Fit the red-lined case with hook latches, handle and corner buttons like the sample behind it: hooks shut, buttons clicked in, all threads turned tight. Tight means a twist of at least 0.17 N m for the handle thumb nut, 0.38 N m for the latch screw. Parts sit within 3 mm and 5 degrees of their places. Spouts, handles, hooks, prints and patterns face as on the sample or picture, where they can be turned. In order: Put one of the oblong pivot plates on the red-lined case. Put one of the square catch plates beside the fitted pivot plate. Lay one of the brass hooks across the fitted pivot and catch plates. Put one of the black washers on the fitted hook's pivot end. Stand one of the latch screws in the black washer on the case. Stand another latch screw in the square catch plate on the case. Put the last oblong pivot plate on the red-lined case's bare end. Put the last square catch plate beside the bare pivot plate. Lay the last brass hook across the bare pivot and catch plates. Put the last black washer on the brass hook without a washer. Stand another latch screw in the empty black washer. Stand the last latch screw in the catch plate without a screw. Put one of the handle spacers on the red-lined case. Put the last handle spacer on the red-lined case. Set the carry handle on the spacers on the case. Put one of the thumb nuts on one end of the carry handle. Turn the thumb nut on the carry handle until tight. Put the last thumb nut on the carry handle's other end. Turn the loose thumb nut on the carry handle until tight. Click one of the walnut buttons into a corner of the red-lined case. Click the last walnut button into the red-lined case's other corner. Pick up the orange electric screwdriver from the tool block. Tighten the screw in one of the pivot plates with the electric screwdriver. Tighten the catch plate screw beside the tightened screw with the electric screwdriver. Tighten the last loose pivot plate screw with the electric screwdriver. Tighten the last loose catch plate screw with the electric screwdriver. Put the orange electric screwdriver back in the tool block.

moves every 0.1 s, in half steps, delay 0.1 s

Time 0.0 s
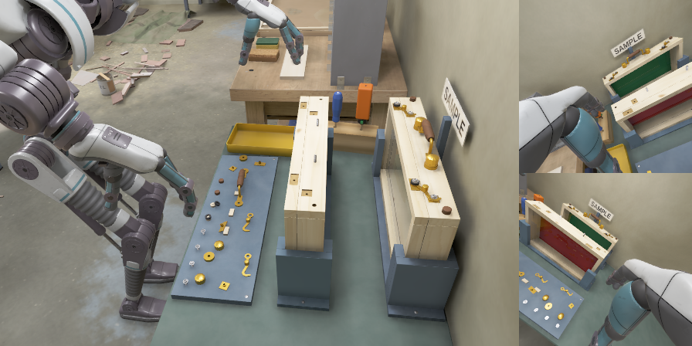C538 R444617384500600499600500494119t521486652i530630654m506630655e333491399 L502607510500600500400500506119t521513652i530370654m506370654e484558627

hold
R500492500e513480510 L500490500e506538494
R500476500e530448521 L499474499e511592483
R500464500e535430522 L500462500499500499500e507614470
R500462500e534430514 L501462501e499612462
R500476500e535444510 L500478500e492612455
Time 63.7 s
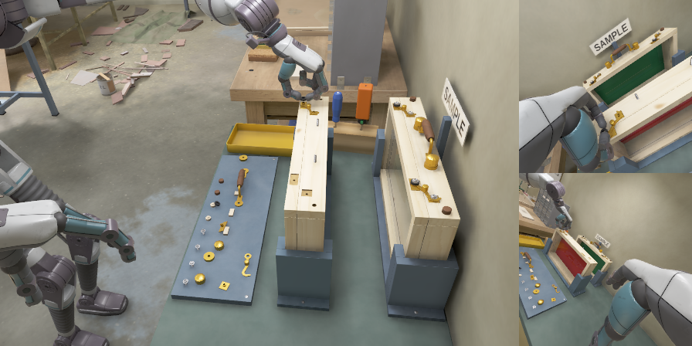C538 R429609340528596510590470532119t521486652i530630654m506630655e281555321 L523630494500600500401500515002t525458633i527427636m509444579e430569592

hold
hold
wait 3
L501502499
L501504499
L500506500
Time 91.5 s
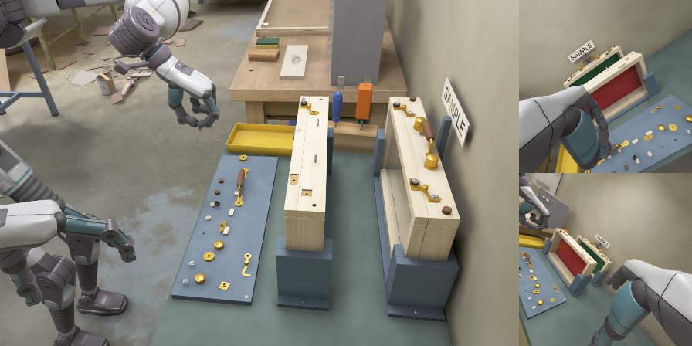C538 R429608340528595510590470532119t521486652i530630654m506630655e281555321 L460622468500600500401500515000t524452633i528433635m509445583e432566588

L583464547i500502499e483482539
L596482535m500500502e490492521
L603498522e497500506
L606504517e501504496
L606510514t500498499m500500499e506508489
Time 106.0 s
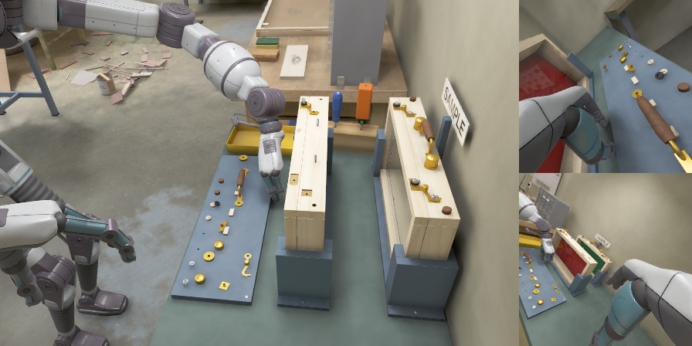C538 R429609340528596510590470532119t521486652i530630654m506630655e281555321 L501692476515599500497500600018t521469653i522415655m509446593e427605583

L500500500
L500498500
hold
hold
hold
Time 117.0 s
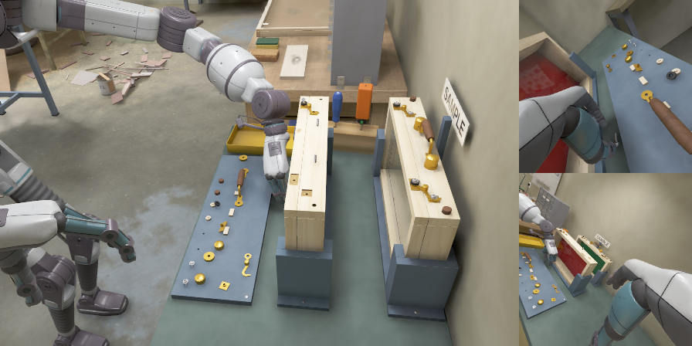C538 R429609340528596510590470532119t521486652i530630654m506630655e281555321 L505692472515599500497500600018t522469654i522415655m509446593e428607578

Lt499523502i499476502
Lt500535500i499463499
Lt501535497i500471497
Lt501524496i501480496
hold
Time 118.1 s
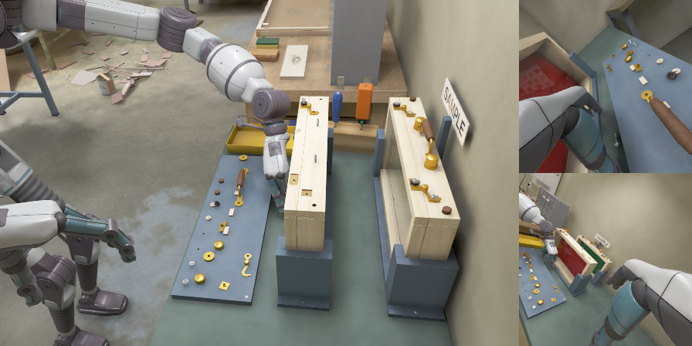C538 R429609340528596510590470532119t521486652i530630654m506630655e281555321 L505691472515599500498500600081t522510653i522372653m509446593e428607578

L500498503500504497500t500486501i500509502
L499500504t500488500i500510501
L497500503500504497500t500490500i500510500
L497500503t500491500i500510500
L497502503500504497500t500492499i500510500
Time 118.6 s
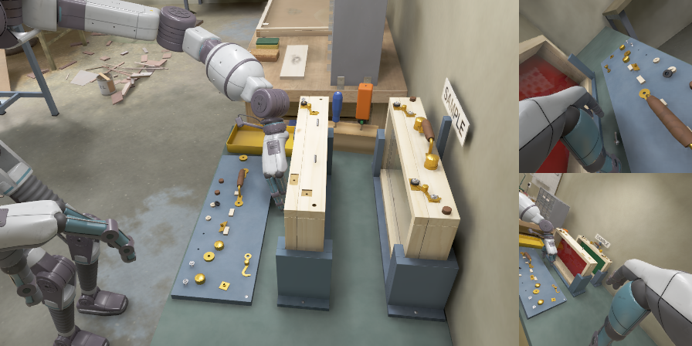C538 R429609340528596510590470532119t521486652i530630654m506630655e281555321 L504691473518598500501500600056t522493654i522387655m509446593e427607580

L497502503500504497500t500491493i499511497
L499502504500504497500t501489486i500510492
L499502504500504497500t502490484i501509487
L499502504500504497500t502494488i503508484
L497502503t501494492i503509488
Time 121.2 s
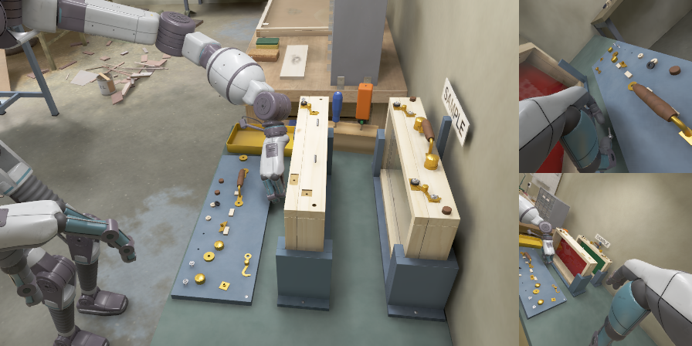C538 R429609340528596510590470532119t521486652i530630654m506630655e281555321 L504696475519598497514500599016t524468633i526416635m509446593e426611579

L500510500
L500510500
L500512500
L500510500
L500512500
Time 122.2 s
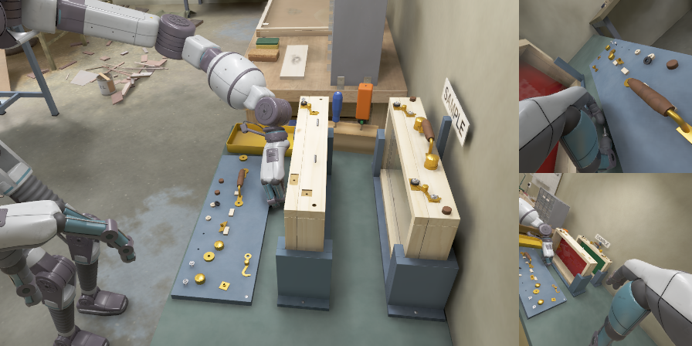C538 R429609340528596510590470532119t521486652i530630654m506630655e281555321 L504699475519598497514500599016t524468633i525416635m509446593e426612578

hold
hold
L500500503t500498500i500501500
L501500504t500495500i501505500
hold
Li501505500
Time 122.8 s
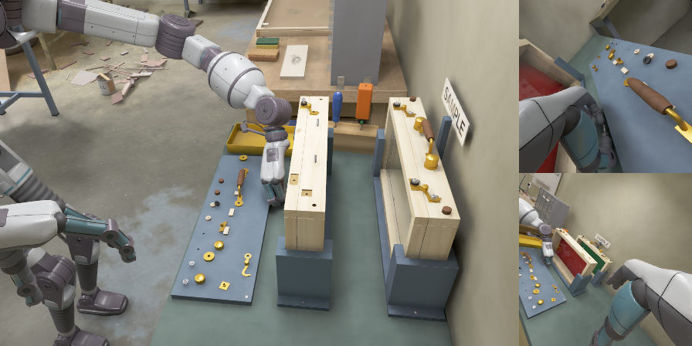C538 R429609340528596510590470532119t521486652i530630654m506630655e281555321 L504699476519598497514500599010t524463633i526420635m509446593e426612578

Li500505500
Lt500499500
Lt500503500i499500500
Lt500500499i500501499m500500498
Lt500499499i500502499m500501496
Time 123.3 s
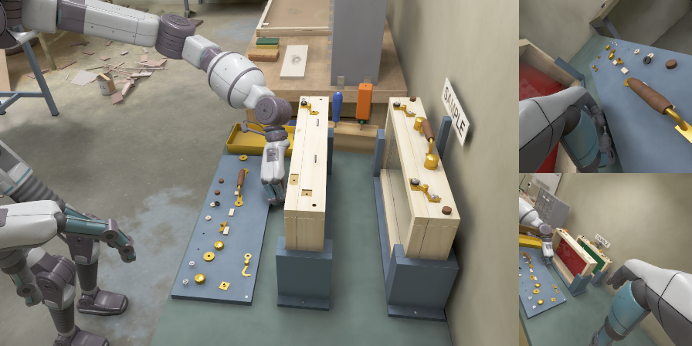C538 R429609340528596510590470532119t521486652i530630654m506630655e281555321 L504699476519598497514500599010t524464633i526422635m509446593e426612578

Lt500497499i500504499
Lm500500496
Lt500497499m500500496
Li501504499m500500496
L500496500m500500496
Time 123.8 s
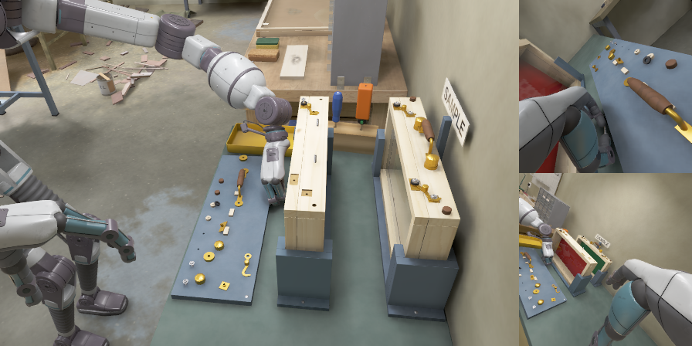C538 R429609340528596510590470532119t521486652i530630654m506630655e281555321 L504699476519598497514500599007t524463632i526424636m509446585e426612578

L500492500t501497500m500500496
L500486500
L500480500m500499498
L499470499
L494464491501502501500
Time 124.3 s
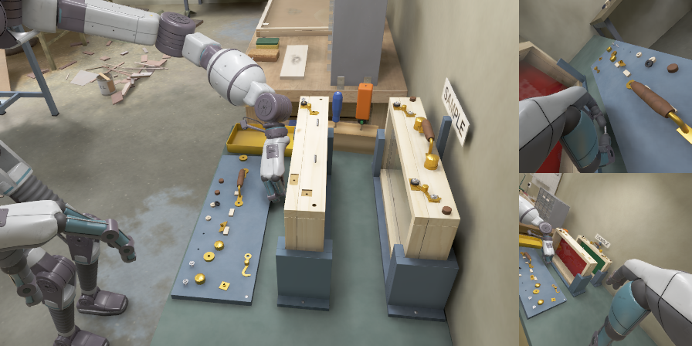C538 R429609340528596510590470532119t521486652i530630654m506630655e281555321 L504695476519598497514500599008t524463633i527424636m509445581e426610579

L486472472501504504500
L476486453501506507500e513490470
L469496443503506509500e514494463
L471496442501506507500e513498462
L469500443501506507500e509502460
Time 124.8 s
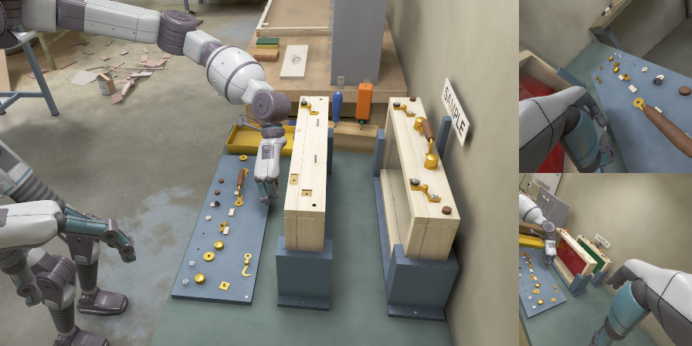C538 R429609340528596510590470532119t521486652i530630654m506630655e281555321 L498691464514599498518500598008t524463633i527424636m509445581e429608572

L469498446501506507500e507502459
L468498445501506507500e509502458
L469500443501506507500e507504456
L471500445501506507500e507504456
L472502446501506507500e505504456
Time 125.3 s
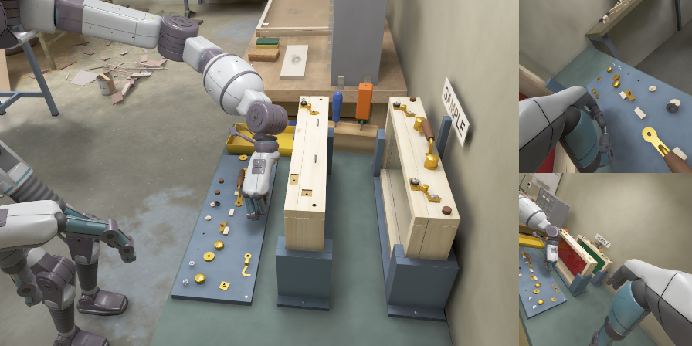C538 R429609340528596510590470532119t521486652i530630654m506630655e281555321 L489691448507600499525500597008t524463633i527424636m509445581e432609561

L479512462
L489518480500502503500
L496518493
L499512499
hold
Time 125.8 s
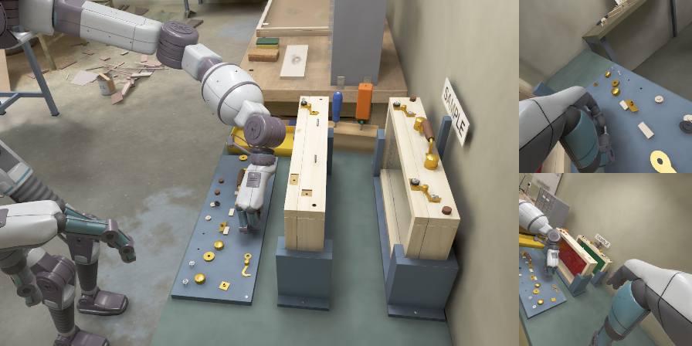C538 R430609340528596510590470532119t521486652i530630654m506630655e281555321 L486694443505600499526500597008t524463633i527424636m509445581e431611555

L500502500
hold
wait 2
L500504500
L500506500
L500506500
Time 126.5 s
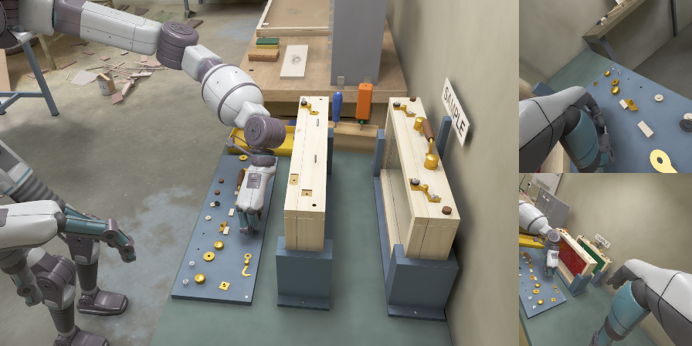C538 R429609340528596510590470532119t521486652i530630654m506630655e281555321 L486695443505600499526500597008t524463633i527424636m509445581e431612555

L500506500
L500506500i500505497m500500499
L500500500
hold
hold
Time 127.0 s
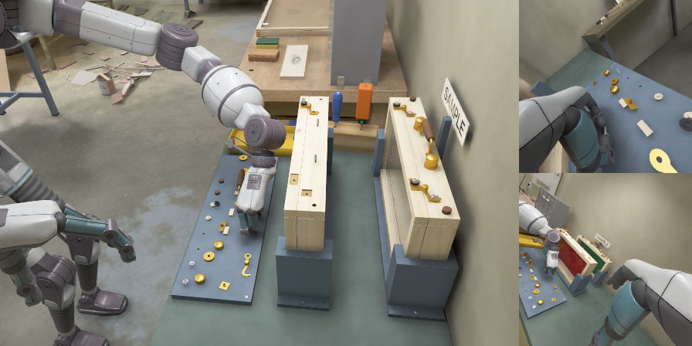C538 R429609340528596510590470532119t521486652i530630654m506630655e281555321 L486696443505600499526500597008t524463633i526424635m509445580e431612555

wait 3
Lt500498499i500503498
Lt500499500i500501499
Lt500501500i500499500
hold
Lt500501500i500499500
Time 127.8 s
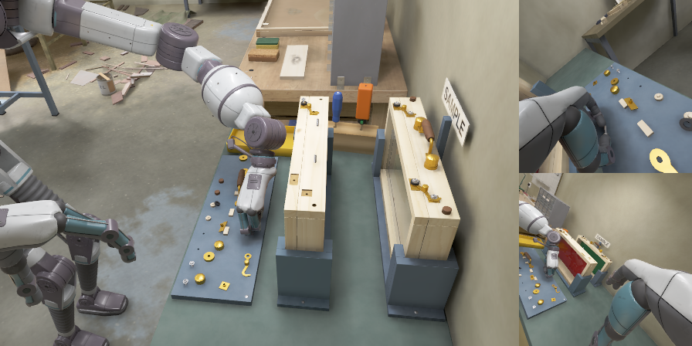C538 R429609340528596510590470532119t521486652i530630654m506630655e281555321 L486696443505600499526500597009t524464633i526423636m509445580e431612555

Lt500502500i500499500
Lt500503500i499497500
Lt500504500i499494500m500501504
Lt500502500m500500507
Lm500501509
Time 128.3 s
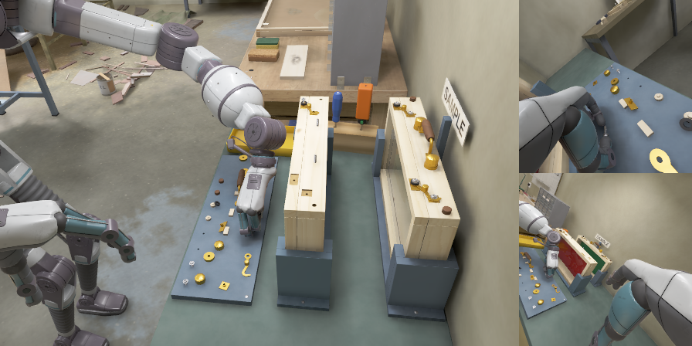C538 R429609340528596510590470532119t521486652i530630654m506630655e281555321 L486696443505600499526500597015t524468633i526418636m509446584e431612555

Lt500499500m500500507
Lm500500505
hold
Lm500500502
hold
L499498501t500499500i500502500
L499488501500496503500i500502499
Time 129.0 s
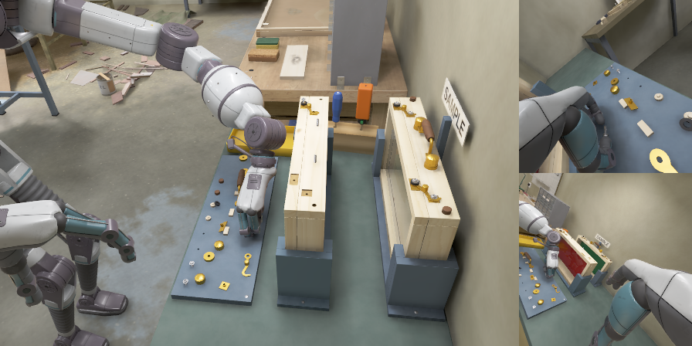C538 R429609340528596510590470532119t521486652i530630654m506630655e281555321 L486695443505600499526500597015t524467633i525417636m509446593e431612555

L501476501497490506500t500497499i500504498m500500498
L503474503496480510500t500498500i500501500m500499500
L504482507493472515500t500499500i500501500
L504490507491468517500t500501501i500500501m500500501
L504496507491468517500t500501500i500501500
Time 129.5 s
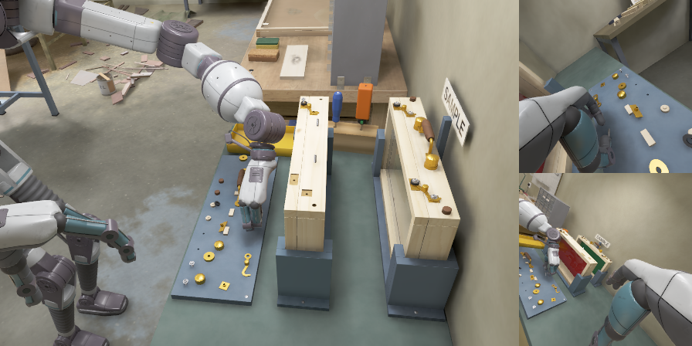C538 R429609340528595510590470532119t521486652i530630654m506630655e281555321 L486690444496600495509506599012t524465633i526419635m509445592e430612561

L504498507491468517500t500499500i500500501e493504527
L504498507491468517500t500499500i500499500e494502528
L506498509491468517500
L503502509490468518500
L503498509490468518500
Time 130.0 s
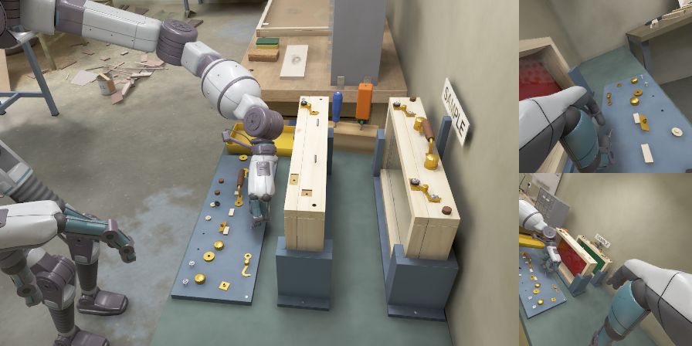C538 R429609340528595510590470532119t521486652i530630654m506630655e281555321 L487690446482597482475513596011t524464633i526419635m509446593e428614568

L501502510491466517500i500501500
L503502509491466517500
L503502509491468517500e493496527
L503500509491468517500e496492527
L503500509491468517500e496492527
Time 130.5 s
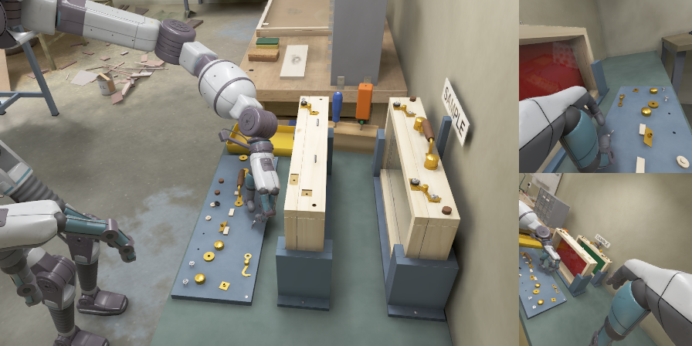C538 R429608340528595510590470532119t521486652i530630654m506630655e281555321 L487689447474591468445513582011t524464633i526420635m509446593e426614575

L501506510493468518500
L503500509491468517500
L501502510491468517500
L501502510491468517500
L501502507491468517500
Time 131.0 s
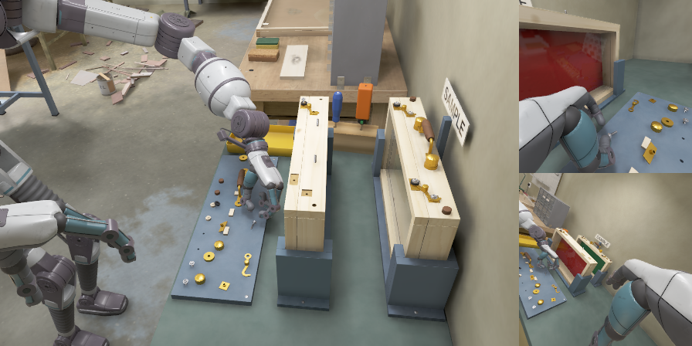C538 R429609340528595510590470532119t521486652i530630654m506630655e281555321 L488690449472583453421508561011t524464633i526420635m509446593e425611582

L500502508493468518500e507470516
L500502506494472514500
L500502503494478511500
L500502503497486508500
L500500503499492504500
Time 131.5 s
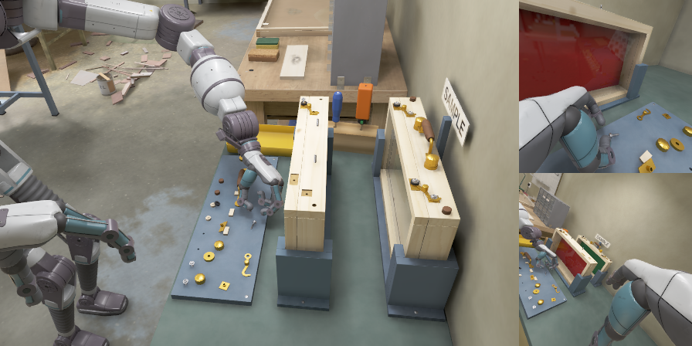C538 R429609340528596510590470532119t521486652i530630654m506630655e281555321 L488690450473577442409501543011t524464633i526420635m509446593e425608585

L501498501499496501500
hold
hold
L500502497
L499506496500498500500
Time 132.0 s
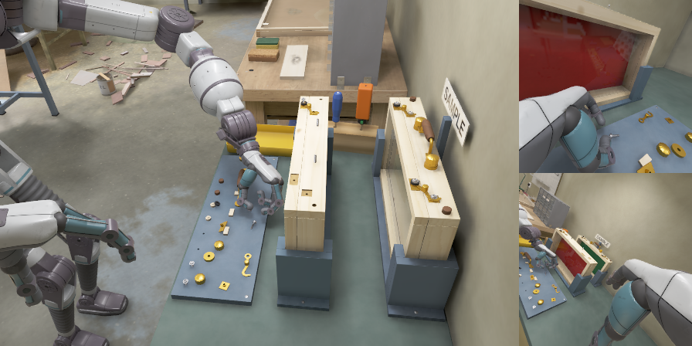C538 R429609340528596510590470532119t521486652i530630654m506630655e281555321 L488690450474576441408500540011t524464633i526420635m509446593e425609585

L497508494
L496510493500498500500
L497508491500498500500
L496508493500498500500
L497508491
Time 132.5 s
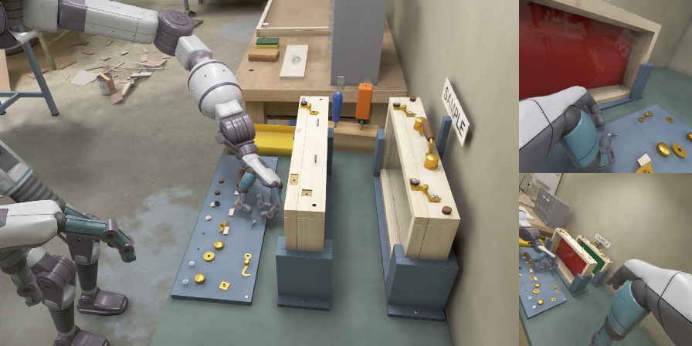C538 R429609340528596510590470532119t521486652i530630654m506630655e281555321 L487692448475576440408500539011t524464633i526420635m509446593e424612584

L497510491
L497508491
L496508493
L497508494e500504494
L499508496e500504494
